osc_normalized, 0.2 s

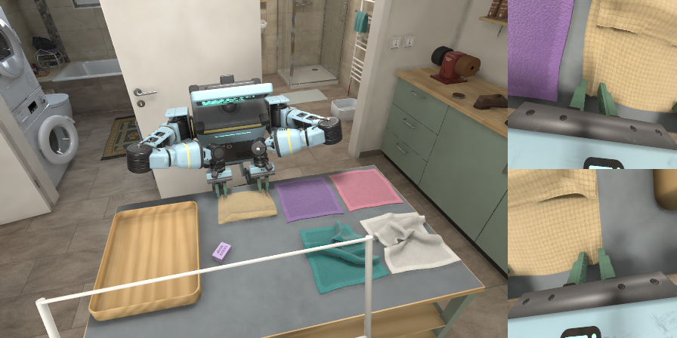R 372 -95 16, 31 0 -95, 1 -100 0, 22. L 379 98 16, 31 0 -95, -1 -100 0, 22. Base. Camera 1389 -112 910, -79 13 -60, 20 98 -4

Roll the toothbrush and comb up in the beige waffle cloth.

[-0.001, 0.012, 0.000, 0.000, 0.000, 0.000, 0.64, 0.000, -0.015, 0.003, 0.000, 0.000, 0.000, 0.64, 0.000, 0.000, 0.000]
